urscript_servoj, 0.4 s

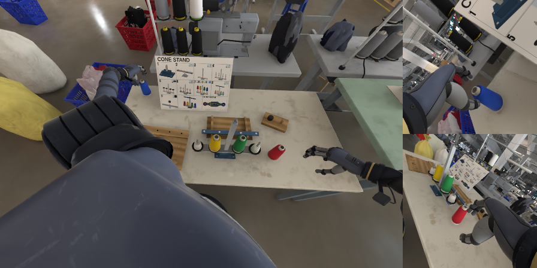R joints 47 39 -57 70 115 -63 -71, 549 -148 160, -9 35 -93, 20 93 32, 60, tips 15 9 125, 24 84 125, 7 84 125, -10 40 66, -21 39 59. L joints -4 51 41 44 83 -37 -65, 369 826 125, 25 27 -93, -89 -31 -33, 61, tips 15 -9 125, 24 -84 126, 6 -85 126, -10 -41 66, -22 -39 59. Torso joints 769. Base. Head 44 60. Camera 98 46 724, 36 35 -87, 70 -72 0
servoj([0.8250, 0.6838, -0.9864, 1.2270, 2.0114, -1.1082, -1.2371]) # right
rq_move(97) # right
set_thumb([0.015, 0.009, 0.125]) # right
set_index([0.024, 0.084, 0.125]) # right
set_middle([0.007, 0.084, 0.125]) # right
set_ring([-0.010, 0.040, 0.066]) # right
set_little([-0.021, 0.039, 0.059]) # right
servoj([-0.0709, 0.8856, 0.7098, 0.7762, 1.4506, -0.6440, -1.1371]) # left
rq_move(94) # left
set_thumb([0.015, -0.009, 0.125]) # left
set_index([0.024, -0.084, 0.126]) # left
set_middle([0.006, -0.085, 0.126]) # left
set_ring([-0.010, -0.041, 0.066]) # left
set_little([-0.022, -0.039, 0.059]) # left
set_torso([0.769])
set_base([0.000, 0.000, 0.0000])
set_head([0.7688, 1.0483])

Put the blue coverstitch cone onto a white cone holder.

rq_move(96) # right
set_thumb([0.015, 0.010, 0.125]) # right
set_middle([0.007, 0.085, 0.125]) # right
servoj([0.0324, 0.8677, 0.7058, 0.6329, 1.4981, -0.6392, -1.3126]) # left
set_thumb([0.016, -0.009, 0.125]) # left
set_ring([-0.010, -0.041, 0.065]) # left
set_little([-0.021, -0.039, 0.059]) # left
set_base([0.000, 0.000, -0.0001])
set_head([0.7667, 1.0474])
